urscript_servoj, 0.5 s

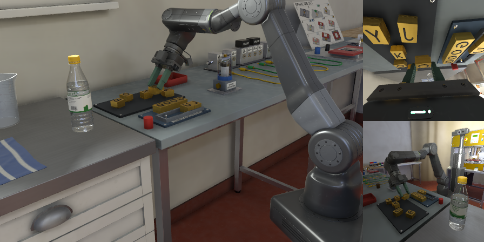R joints -24 43 48 40 89 -90, 587 339 931, -26 59 -77, -92 -40 1, 39. Torso joints 274. Base. Camera -614 684 1274, 88 -32 -36, -35 -94 -3
servoj([-0.4229, 0.7526, 0.8367, 0.6936, 1.5491, -1.5673])
rq_move(164)
set_torso([0.274])
set_base([0.000, 0.000, 0.0000])

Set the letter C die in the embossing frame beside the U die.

servoj([-0.4775, 0.4909, 1.2334, 0.7023, 1.3945, -1.5911])
rq_move(255)
